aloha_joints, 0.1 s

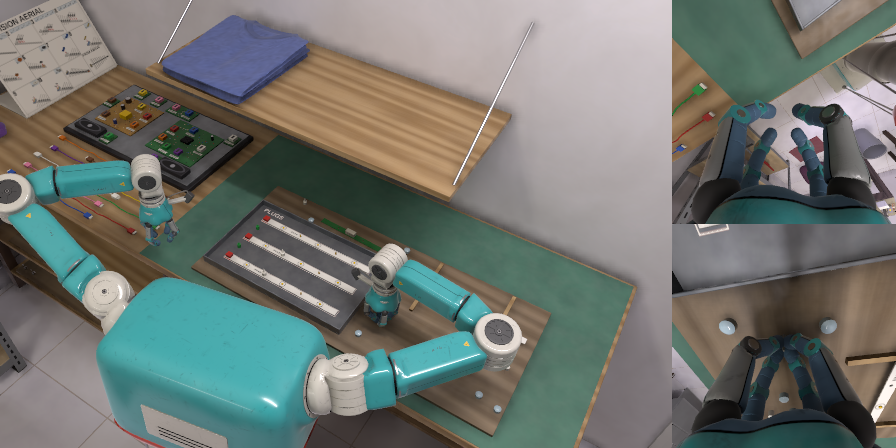R joints 75 75 -58 131 -83 91 -42, 362 -262 854, 0 0 -100, 41 -91 0, 2, tips 0 -8 123, 8 0 124, 0 7 124, -7 0 124. L joints 116 97 -93 131 -65 87 -36, 335 334 945, -1 0 -100, 0 -100 0, 29, tips 0 21 123, 21 0 123, 0 -21 123, -21 0 123. Torso joints 304. Base. Camera -541 -446 2116, 66 23 -71, 35 -94 3
[2.026, 1.700, -1.616, 2.284, -1.137, 1.526, -0.622, 0.23, 0.000, 0.021, 0.123, 0.021, 0.000, 0.123, 0.000, -0.021, 0.123, -0.021, 0.000, 0.123, 1.305, 1.312, -1.012, 2.286, -1.457, 1.595, -0.724, 0.01, 0.000, -0.008, 0.123, 0.008, 0.000, 0.124, 0.000, 0.007, 0.124, -0.007, 0.000, 0.124, 0.304, 0.000, 0.000, 0.000]

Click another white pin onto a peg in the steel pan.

[2.026, 1.700, -1.616, 2.284, -1.137, 1.526, -0.622, 0.23, 0.000, 0.021, 0.123, 0.021, 0.000, 0.123, 0.000, -0.021, 0.123, -0.021, 0.000, 0.123, 1.307, 1.311, -1.011, 2.286, -1.454, 1.597, -0.723, 0.00, 0.000, -0.005, 0.121, 0.000, 0.000, 0.120, 0.000, 0.004, 0.121, 0.000, 0.000, 0.120, 0.304, 0.000, 0.000, 0.000]
